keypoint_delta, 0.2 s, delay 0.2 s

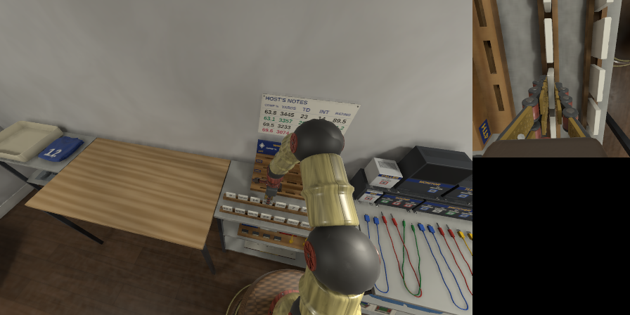R 180 927 511, 0 100 0, -22 0 -98, 9. Base. Camera 991, 0 74 67, 100 0 0

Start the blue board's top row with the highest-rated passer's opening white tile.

R503426530498500492502500509
